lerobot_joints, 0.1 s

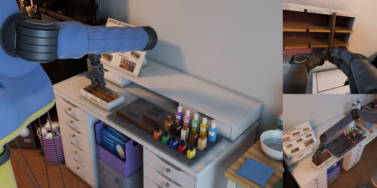R joints 75 12 -105 86 -52 -25 77, 795 157 68, 29 22 -93, 13 96 26, 0, tips 0 -12 177, 15 10 178, -15 11 177. Torso joints 827. Base. Camera -639 -1132 1136, 71 48 -51, 55 -83 -1
{"j1.pos": 75.2, "j2.pos": 12.2, "j3.pos": -104.7, "j4.pos": 85.9, "j5.pos": -52.4, "j6.pos": -25.2, "j7.pos": 77.1, "grip.pos": 0, "thumb_x.pos": 0.0, "thumb_y.pos": -12.3, "thumb_z.pos": 176.6, "index_x.pos": 15.2, "index_y.pos": 9.8, "index_z.pos": 178.4, "middle_x.pos": -15.2, "middle_y.pos": 10.7, "middle_z.pos": 177.4, "t1.pos": 827.3, "forward.pos": 0.0, "left.pos": 0.0, "turn_left.pos": 0.0}

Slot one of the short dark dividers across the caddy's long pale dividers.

{"j1.pos": 75.0, "j2.pos": 12.3, "j3.pos": -104.7, "j4.pos": 85.6, "j5.pos": -52.2, "j6.pos": -24.9, "j7.pos": 76.8, "grip.pos": 0, "thumb_x.pos": 0.0, "thumb_y.pos": -12.3, "thumb_z.pos": 176.6, "index_x.pos": 15.2, "index_y.pos": 9.8, "index_z.pos": 178.4, "middle_x.pos": -15.2, "middle_y.pos": 10.7, "middle_z.pos": 177.3, "t1.pos": 827.1, "forward.pos": 0.0, "left.pos": 0.0, "turn_left.pos": 0.0}
